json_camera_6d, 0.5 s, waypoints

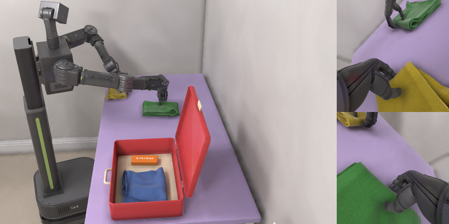R -51 -59 2227, 0 91 41, 1 -41 91, 36, tips 13 15 104, 17 63 105, 3 65 105, -11 62 102, -24 64 92. L -300 -139 2358, -10 86 49, -99 -6 -9, 29, tips 12 -19 104, 17 -59 105, 3 -62 105, -11 -59 102, -24 -61 92. Base. Camera 1097, 0 -86 -51
{"right": {"position": [-0.051, -0.059, 2.227], "rotation": [-1.000, -0.003, 0.010, 0.011, -0.409, 0.913], "gripper": 0.036, "thumb": [0.013, 0.015, 0.104], "index": [0.017, 0.063, 0.105], "middle": [0.003, 0.065, 0.105], "ring": [-0.011, 0.062, 0.102], "little": [-0.024, 0.064, 0.092]}, "left": {"position": [-0.300, -0.139, 2.358], "rotation": [0.052, 0.501, -0.864, -0.994, -0.060, -0.095], "gripper": 0.029, "thumb": [0.012, -0.019, 0.104], "index": [0.017, -0.059, 0.105], "middle": [0.003, -0.062, 0.105], "ring": [-0.011, -0.059, 0.102], "little": [-0.024, -0.061, 0.092]}, "base": [0.000, 0.000, 0.000]}

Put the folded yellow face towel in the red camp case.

{"right": {"position": [-0.051, -0.054, 2.221], "rotation": [-1.000, -0.005, 0.010, 0.011, -0.411, 0.912], "gripper": 0.023, "thumb": [0.012, 0.021, 0.105], "index": [0.017, 0.056, 0.105], "middle": [0.003, 0.056, 0.105], "ring": [-0.011, 0.056, 0.102], "little": [-0.023, 0.057, 0.092]}, "left": {"position": [-0.306, -0.137, 2.359], "rotation": [0.053, 0.500, -0.864, -0.994, -0.059, -0.095], "gripper": 0.000, "thumb": [0.016, -0.051, 0.093], "index": [0.017, -0.041, 0.100], "middle": [0.003, -0.048, 0.103], "ring": [-0.011, -0.051, 0.102], "little": [-0.024, -0.053, 0.092]}, "base": [0.000, 0.000, 0.000]}
